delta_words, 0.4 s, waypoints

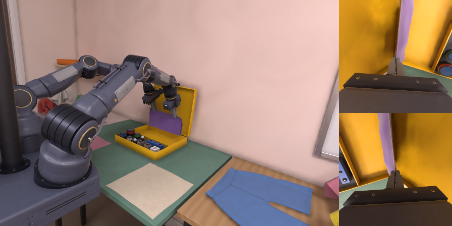R 58 328 1135, 25 91 33, 56 -42 72, 2. L -69 326 1232, 25 91 33, -56 42 -72, 2. Base. Camera 502, 2 27 96, 100 -8 0

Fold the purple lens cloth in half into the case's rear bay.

R right 2 down 8 away 2 tipaway 0 open 1 L right 2 down 8 away 3 tipaway 0 open 1 B500500500
